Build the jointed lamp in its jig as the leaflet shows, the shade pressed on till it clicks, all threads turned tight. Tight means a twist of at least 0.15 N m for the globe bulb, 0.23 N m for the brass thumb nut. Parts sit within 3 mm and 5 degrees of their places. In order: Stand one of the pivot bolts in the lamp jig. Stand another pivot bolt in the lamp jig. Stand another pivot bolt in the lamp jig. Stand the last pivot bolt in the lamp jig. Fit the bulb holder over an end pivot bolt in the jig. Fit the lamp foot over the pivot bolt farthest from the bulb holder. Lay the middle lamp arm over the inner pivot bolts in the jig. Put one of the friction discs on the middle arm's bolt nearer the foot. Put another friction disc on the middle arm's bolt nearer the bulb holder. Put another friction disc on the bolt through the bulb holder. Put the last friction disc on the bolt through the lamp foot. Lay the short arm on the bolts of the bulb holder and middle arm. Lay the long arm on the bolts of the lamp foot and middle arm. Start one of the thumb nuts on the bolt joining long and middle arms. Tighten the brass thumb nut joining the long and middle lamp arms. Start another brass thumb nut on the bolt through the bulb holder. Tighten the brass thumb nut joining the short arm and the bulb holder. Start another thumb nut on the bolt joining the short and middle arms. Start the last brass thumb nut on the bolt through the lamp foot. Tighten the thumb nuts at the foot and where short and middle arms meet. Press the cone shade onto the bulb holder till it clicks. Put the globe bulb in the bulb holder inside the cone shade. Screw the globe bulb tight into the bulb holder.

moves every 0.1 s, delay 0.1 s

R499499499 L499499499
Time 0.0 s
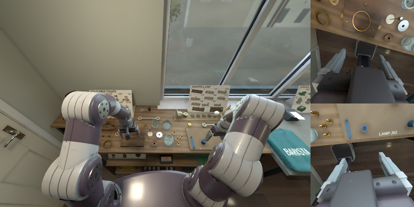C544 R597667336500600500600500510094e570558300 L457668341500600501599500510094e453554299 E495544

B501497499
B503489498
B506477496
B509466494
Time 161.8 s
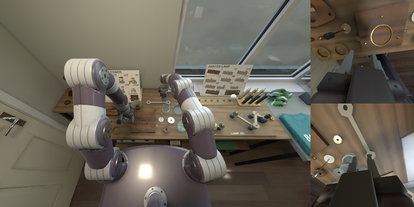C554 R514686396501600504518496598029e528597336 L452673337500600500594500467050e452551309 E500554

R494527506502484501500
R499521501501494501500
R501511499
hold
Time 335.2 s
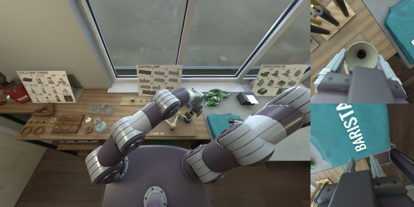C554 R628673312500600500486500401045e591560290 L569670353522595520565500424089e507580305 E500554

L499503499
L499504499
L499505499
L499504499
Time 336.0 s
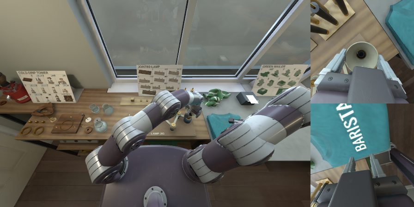C554 R628673312500600500486500401045e591560290 L569674353522595520565500424089e508582306 E500554

L499504499
L499504499
L499504499
L499504499
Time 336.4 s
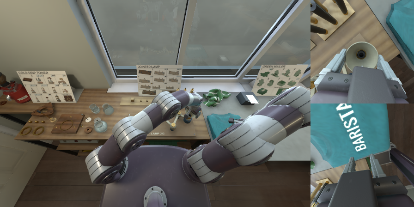C554 R628673312500600500486500401045e591560290 L569676353522595520565500424089e508584306 E500554

L499504499
L499504499
L499504499
L499506499
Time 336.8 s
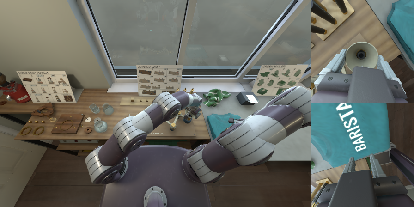C554 R628673312500600500486500401045e592560290 L569678353523595520565500424089e509585307 E500554

L499506499500500500500
L499499499
hold
hold
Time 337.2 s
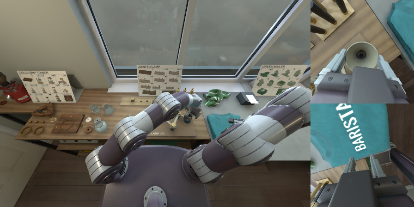C554 R628673312500600500486500401045e592560290 L569678353523595520565500424089e509584306 E500554

hold
hold
hold
L499501499
L499503499
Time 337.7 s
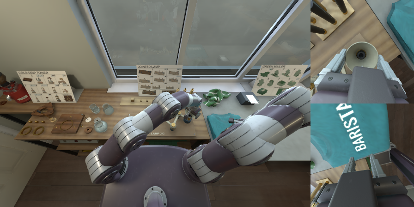C554 R628673312500600500486500401045e592560290 L569678353523595520565500424089e509584306 E500554

L499505499
L499506500
L499507500
L499509500
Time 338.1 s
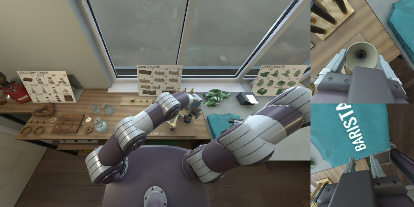C554 R628673312500600501486501401045e592560291 L569678354523595520565500424089e509585307 E500554

L499510500
L499512500
hold
L499511499
L500509500
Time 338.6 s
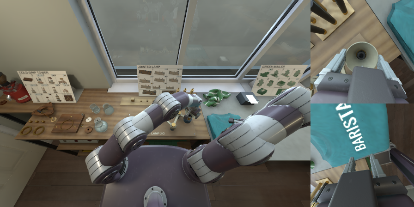C554 R628673312500600501486501401045e593561291 L570678354524595521565500424089e510585307 E500554

L500506500
L500503500
L500501500
hold
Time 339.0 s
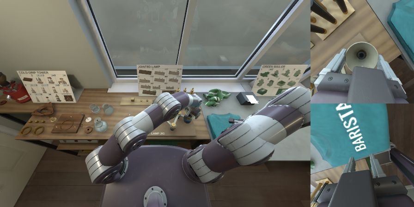C554 R628673312500600500486500401045e592560290 L569678354523595520565500424089e509585307 E500554

hold
L499499500500500500500
hold
hold
hold
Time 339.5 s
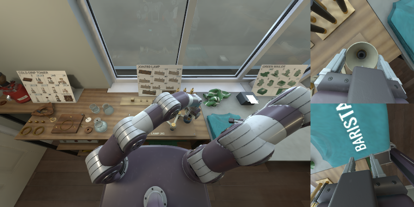C554 R628673312500600500486500401045e592560290 L569678353522595520565500424089e509585306 E500554

L499499499
hold
hold
hold
L499499499
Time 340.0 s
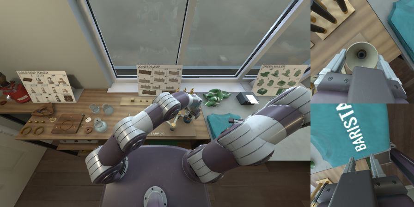C554 R628673312500600500486500401045e591560290 L568678353523595520565500424089e509584306 E500554

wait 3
L499499499500500500510
hold
R499498499500500500518 L499498499
R497492500500498500500 L500492499500501500500
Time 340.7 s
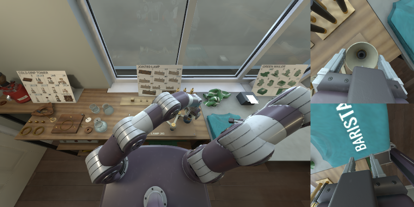C554 R628673312500600500486500401045e591560290 L568678353523595520566500424094e508584306 E500554

R494484503500495499500 L498484500
R485478512500491499500 L484478500499500501500
R475477521500488499500 L467477500498500502500
R466480528500486499500 L453483500497500502500
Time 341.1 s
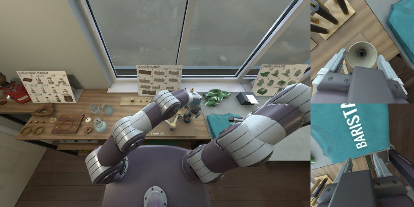C554 R623666316501600500496500400063e584555291 L564672354522596519565500424094e503576306 E500554

R461486532500485499500 L445491501497500503500
R460492534501485499500 L443497501497500504500
R461495535501485499500 L443499501497500504500
R460497535501484500500 L443500500497500504500
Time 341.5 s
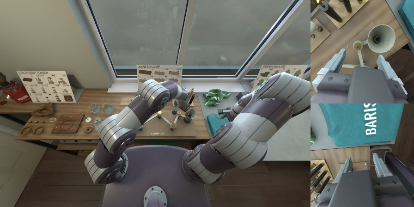C554 R608661329503600501517500401063e574551296 L543668354518597515565500424094e493566307 E500554

R459498535501484500500 L443500500497500504500
R459499535501484499500 L442500501497500504500
R459500535501485499500 L442500501497500504500
R459500535501485500500 L442500501497500504500
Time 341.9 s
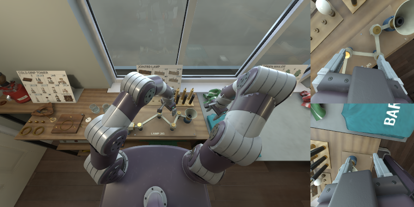C554 R591660344505600502540500408063e565552303 L519668355514598511565500424094e481561308 E500554

R459499535501484500500 L443500500497500504500
R459499535502484500500 L443499501498499504500
R459499535502485500500 L443500501498499504500
R459500535502485500500 L442500501497500504500
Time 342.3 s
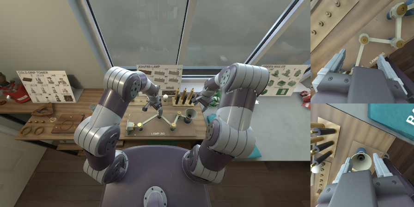C554 R574660359505600504559500419063e557555310 L495668356510599508565500424094e470557309 E500554

R459500535501484499500 L442500501497500504500
R459500535501484499500 L443501501497500504500
R458501535502484500500 L443502501497500504500
R459503535502485500500 L445504501498500504500
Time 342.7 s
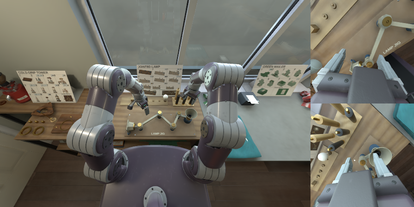C554 R557660374506600506576499435063e549560318 L471668357505600504565499424094e459557311 E500554

R459505535502485500500 L450508500498500504500
R460506536502484500500 L464512500498500504500
R460509535502484500500 L479514500
R462514534502485500500 L491509499
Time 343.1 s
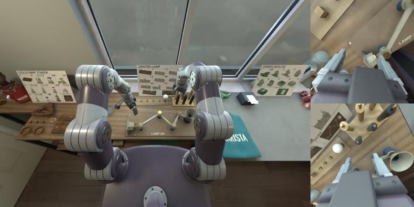C554 R540663389505599509589499454063e541570327 L453673357501600501565500424094e452560314 E500554

R463518532502485500500 L497503499
R468525527502485500500 L500500499500500501500
R474530522502486500500
R484528514502489500500
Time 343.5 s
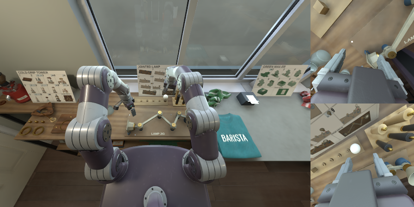C554 R525672401504599511597499475063e533586335 L452675357500600500565500424094e452560314 E500554

R493522506502492501500
R498512501
hold
R501500499501500500500
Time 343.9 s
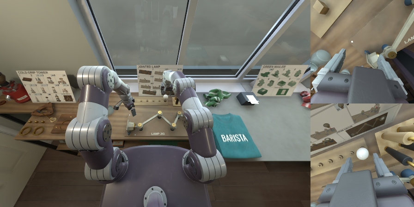C554 R522679404502599513599500484063e532591336 L452674357500600500565500424094e452560314 E500554

hold
hold
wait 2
R501499498 L501499499
hold
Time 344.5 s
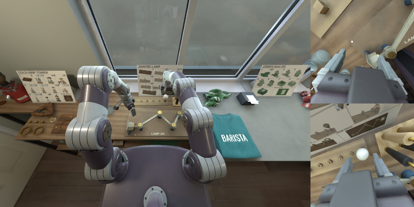C554 R522680405502599513599500484063e533591336 L452675357500600500565500424094e452560314 E500554

R501499499 L501499499
hold
hold
R500507499
R499516499
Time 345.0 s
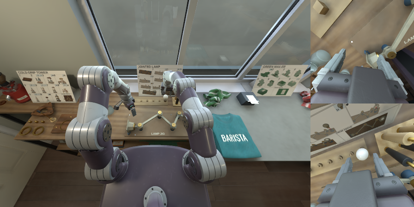C554 R522680405502599513599500484063e533592337 L452674357500600500565500424094e452560314 E500554

R499521499
R500521500
R501518500
R501514499
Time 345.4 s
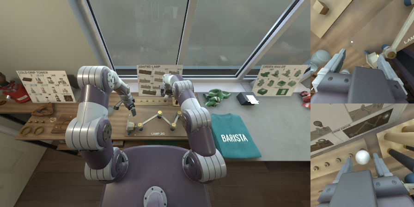C554 R522689405502599513599500484063e532599338 L452674357500600500565500424094e452560314 E500554

hold
R500501499
hold
R500499499500500500477
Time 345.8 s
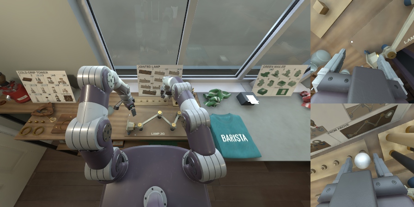C554 R522692405502599513599500484063e532600339 L452674357500600500565500424094e452560314 E500554

hold
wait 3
R500499498500500500494
hold
hold
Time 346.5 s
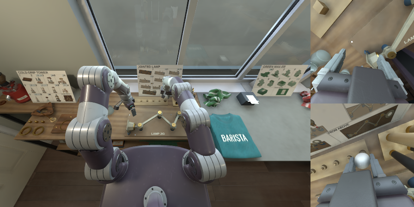C554 R522692405502599513599500484043e532600339 L452674357500600500565500424094e452560314 E500554

R501499499
R501498499
R500491499
R500482499
R501471498
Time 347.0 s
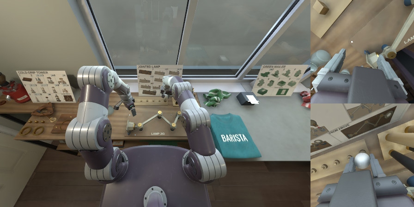C554 R522688405502599513599500484043e532597338 L452675357500600500565500424094e452560314 E500554

R503463495
R508458489
R514456483
R521459475
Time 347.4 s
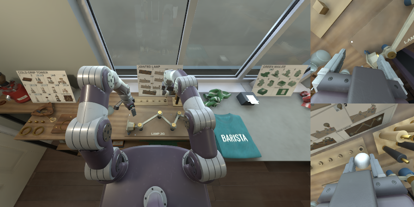C554 R525672401502599514599500484043e535582333 L452675357500600500565500424094e452560314 E500554

R526466469
R529473465
R531479463
R532484461
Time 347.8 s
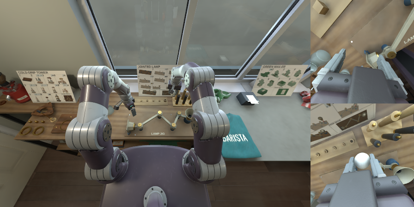C554 R537660388502599514599500484043e541565322 L452674357500600500565500424094e452560315 E500554

R532487460
R533490459
R534493459
R533495459
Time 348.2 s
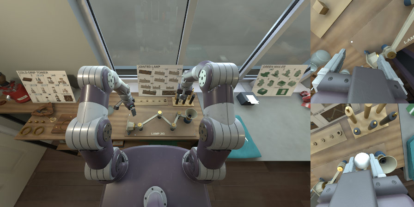C554 R551656371502599514599500484043e548554311 L452674357500600500565500424094e452560315 E500554

R533496460
R532498461
R529501464
R520505474
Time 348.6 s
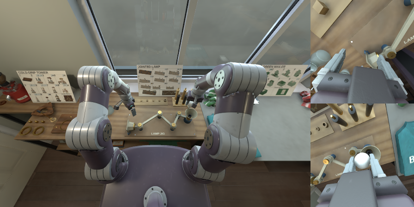C554 R564655356502599514599501484043e554549301 L452674357500600500565500424094e452560315 E500554

R511508486
R505506494
R502502498
hold
